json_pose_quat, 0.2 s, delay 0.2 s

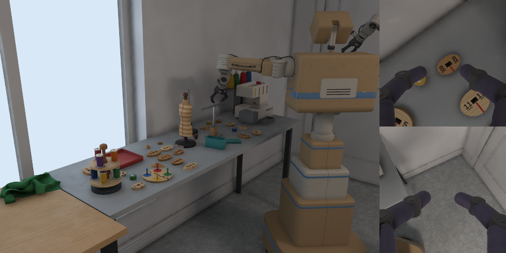R 488 -323 481, 68 18 -71, 26 -97 0, 28, tips 0 -23 146, 0 22 147. L 520 527 161, 56 10 -83, 17 -98 0, 40, tips 0 29 146, 0 -28 146. Base. Camera -1845 875 721, 95 -6 -30, -7 -100 0
{"right": {"position": [0.488, -0.323, 0.481], "rotation": [0.052, -0.917, -0.119, -0.377], "gripper": 0.028, "thumb": [0.000, -0.023, 0.146], "index": [0.000, 0.022, 0.147]}, "left": {"position": [0.520, 0.527, 0.161], "rotation": [0.024, -0.952, -0.083, -0.294], "gripper": 0.040, "thumb": [0.000, 0.029, 0.146], "index": [0.000, -0.028, 0.146]}, "base": [0.000, 0.000, 0.000]}

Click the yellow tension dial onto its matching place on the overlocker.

{"right": {"position": [0.488, -0.322, 0.481], "rotation": [0.052, -0.917, -0.119, -0.378], "gripper": 0.029, "thumb": [0.000, -0.023, 0.147]}, "left": {"position": [0.497, 0.577, 0.079], "rotation": [0.033, -0.953, -0.115, -0.277], "thumb": [0.000, 0.028, 0.146], "index": [0.000, -0.027, 0.146]}}
